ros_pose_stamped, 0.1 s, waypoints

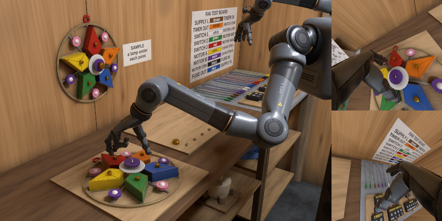R 604 54 343, 0 0 -100, 100 0 0, 96, tips 17 -13 122, 29 106 123, 6 107 125, -18 107 121. L 98 734 110, -7 -8 -99, -55 -83 11, 96, tips 17 13 122, 29 -106 124, 6 -107 125, -13 -40 66. Base. Camera -774 895 586, 89 -28 -36, -30 -95 0
right_pose: {position: {x: 0.6044, y: 0.0535, z: 0.3430}, orientation: {x: 0.707, y: 0.707, z: 0.000, w: 0.000}}
right_gripper: {position: 0.0960}
right_thumb: {thumb_x: 0.0168, thumb_y: -0.0127, thumb_z: 0.1219}
right_index: {index_x: 0.0291, index_y: 0.1060, index_z: 0.1235}
right_middle: {middle_x: 0.0056, middle_y: 0.1070, middle_z: 0.1246}
right_ring: {ring_x: -0.0180, ring_y: 0.1068, ring_z: 0.1211}
left_pose: {position: {x: 0.0976, y: 0.7341, z: 0.1105}, orientation: {x: 0.957, y: -0.286, z: -0.022, w: 0.051}}
left_gripper: {position: 0.0960}
left_thumb: {thumb_x: 0.0167, thumb_y: 0.0128, thumb_z: 0.1218}
left_index: {index_x: 0.0290, index_y: -0.1058, index_z: 0.1235}
left_middle: {middle_x: 0.0056, middle_y: -0.1070, middle_z: 0.1246}
left_ring: {ring_x: -0.0131, ring_y: -0.0400, ring_z: 0.0664}
base: {forward: 0.0000, left: 0.0000, turn_left: 0.000}

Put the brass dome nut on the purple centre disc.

right_pose: {position: {x: 0.6044, y: 0.0535, z: 0.3426}, orientation: {x: 0.707, y: 0.707, z: 0.000, w: 0.000}}
left_pose: {position: {x: 0.1071, y: 0.7278, z: 0.1102}, orientation: {x: 0.956, y: -0.287, z: -0.017, w: 0.051}}
left_gripper: {position: 0.0932}
left_thumb: {thumb_x: 0.0167, thumb_y: 0.0018, thumb_z: 0.1238}
left_index: {index_x: 0.0290, index_y: -0.1019, index_z: 0.1245}
left_middle: {middle_x: 0.0056, middle_y: -0.1030, middle_z: 0.1246}
left_ring: {ring_x: -0.0132, ring_y: -0.0399, ring_z: 0.0665}
base: {forward: 0.0001, left: 0.0001, turn_left: 0.001}
